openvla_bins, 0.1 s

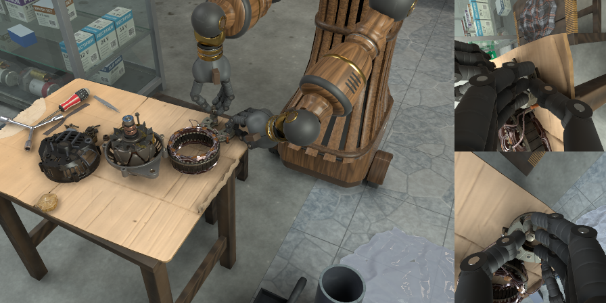R -36 -118 1135, 2 74 68, 96 -20 18, 10, tips 0 -15 145, 23 10 147, 0 13 148, -23 10 147. L 29 -55 1115, -54 -2 84, 36 90 26, 0, tips 0 7 144, 23 -4 146, 0 -8 147, -23 -8 147. Camera 1242, -2 -73 -68

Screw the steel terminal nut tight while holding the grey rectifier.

128 128 128 128 128 128 16 128 127 128 128 127 128 128 128 128 128 127 128 128 128 128 128 128 128 0 128 128 128 128 128 128 128 128 128 128 128 128
